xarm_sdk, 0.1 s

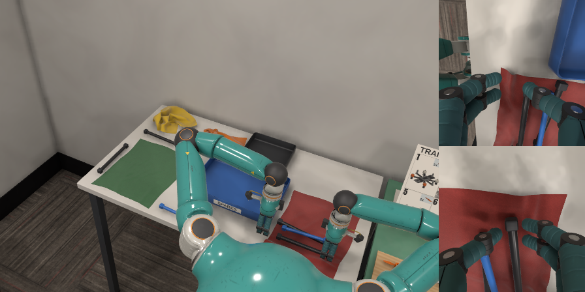R 376 -106 33, 0 0 -100, -100 5 0, 24, tips 0 -21 145, 12 20 147, -12 20 146. L 342 107 80, 0 0 -100, 100 1 0, 26, tips 0 22 145, 12 -21 147, -12 -21 147. Base. Camera -567 -84 1163, 71 29 -64, 42 -91 5
right.set_servo_cartesian([375.6, -106.4, 32.8, -179.8, -0.2, -93.0])
right.set_gripper_position(163)
right.move_thumb(0.0, -20.9, 145.3)
right.move_index(11.5, 20.4, 146.7)
right.move_middle(-11.5, 20.3, 146.3)
left.set_servo_cartesian([342.3, 106.7, 79.5, -179.9, 0.1, 90.3])
left.set_gripper_position(176)
left.move_thumb(0.0, 22.5, 145.2)
left.move_index(11.5, -20.7, 146.7)
left.move_middle(-11.5, -20.8, 146.6)
base.move(0.0, 0.0, 0.0)

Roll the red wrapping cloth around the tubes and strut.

right.set_servo_cartesian([378.6, -101.9, 47.5, -178.5, -0.4, -92.0])
right.set_gripper_position(164)
right.move_thumb(0.0, -21.7, 145.1)
right.move_index(11.5, 20.2, 146.7)
right.move_middle(-11.5, 20.3, 146.4)
left.set_servo_cartesian([342.3, 106.6, 79.5, -179.9, 0.1, 90.3])
left.move_thumb(0.0, 22.4, 145.0)
left.move_index(11.5, -20.8, 146.6)
left.move_middle(-11.5, -20.9, 146.6)
base.move(0.0, -0.1, 0.0)
